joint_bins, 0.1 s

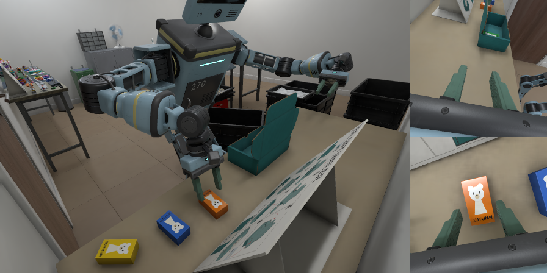R joints 118 66 -98 95 -100 70 -144, 561 -431 55, 25 -3 -97, -9 -100 1, 56. L joints 90 45 -44 67 -57 88 -74, 597 262 171, -1 -89 -46, -100 2 -1, 38. Torso joints 379. Base. Camera 869 -717 478, -64 58 -50, 69 72 -5

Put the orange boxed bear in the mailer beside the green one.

137 125 114 125 131 121 128 130 131 129 129 130 128 129 131 88 123 128 128 128
